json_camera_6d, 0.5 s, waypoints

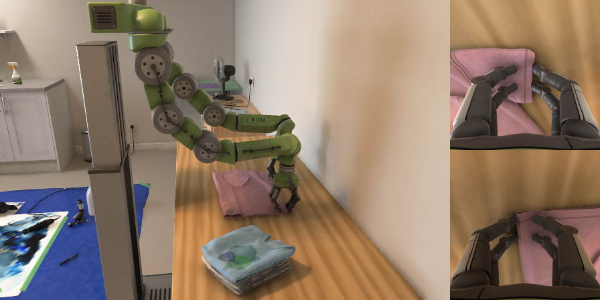R 227 220 1376, -3 94 34, -99 1 -12, 23, tips 18 -20 147, 18 19 147, -18 20 147, -18 -20 147. L 252 125 1641, -2 93 36, 91 17 -38, 24, tips 19 20 147, 18 -20 146, -18 -21 146, -18 20 146. Base. Camera 688, -1 -94 -34
{"right": {"position": [0.227, 0.220, 1.376], "rotation": [0.120, 0.337, -0.934, -0.992, 0.014, -0.122], "gripper": 0.023, "thumb": [0.018, -0.020, 0.147], "index": [0.018, 0.019, 0.147], "middle": [-0.018, 0.020, 0.147], "ring": [-0.018, -0.020, 0.147]}, "left": {"position": [0.252, 0.125, 1.641], "rotation": [0.418, -0.314, 0.852, 0.908, 0.170, -0.383], "gripper": 0.024, "thumb": [0.019, 0.020, 0.147], "index": [0.018, -0.020, 0.146], "middle": [-0.018, -0.021, 0.146], "ring": [-0.018, 0.020, 0.146]}, "base": [0.000, 0.000, 0.000]}

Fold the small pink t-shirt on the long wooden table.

{"right": {"position": [0.215, 0.224, 1.376], "rotation": [0.120, 0.336, -0.934, -0.993, 0.026, -0.118], "gripper": 0.005, "thumb": [0.018, -0.009, 0.147], "index": [0.018, 0.011, 0.147], "middle": [-0.018, 0.011, 0.147], "ring": [-0.018, -0.011, 0.146]}, "left": {"position": [0.242, 0.125, 1.646], "rotation": [0.418, -0.311, 0.854, 0.909, 0.156, -0.388], "gripper": 0.006, "thumb": [0.019, 0.010, 0.147], "index": [0.018, -0.011, 0.147], "middle": [-0.018, -0.013, 0.147], "ring": [-0.018, 0.011, 0.146]}, "base": [0.000, 0.000, 0.000]}
